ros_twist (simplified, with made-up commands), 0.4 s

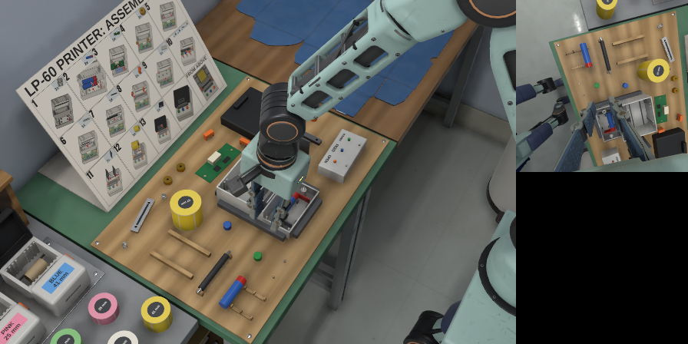R 456 62 113, 9 0 -100, 100 -2 9, 30. Base. Camera 120 628 1093, 32 -52 -79, -85 -53 0

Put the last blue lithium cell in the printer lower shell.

twist: {linear: {x: -0.008, y: 0.245, z: -0.070}, angular: {x: 0.01, y: 0.16, z: 0.00}}
gripper: {position: 0.030}
cmd_vel: {linear: {x: 0.000, y: 0.000}, angular: {z: 0.000}}
